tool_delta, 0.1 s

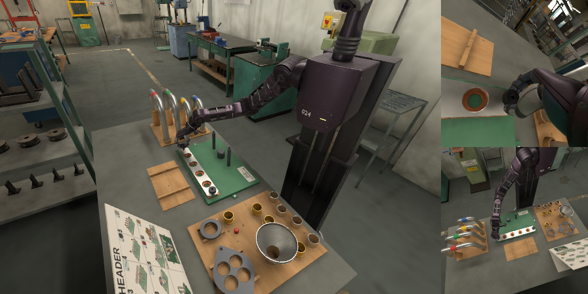R -203 687 930, 0 100 0, -100 0 2, 26, tips 12 19 104, 21 58 105, 5 58 105, -9 36 47, -18 35 43. Base. Camera 741, 0 60 80, 100 -1 0

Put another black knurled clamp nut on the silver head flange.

R499500505500500502485t501515497i499494498m500493498r500500500l500500500 B500500500
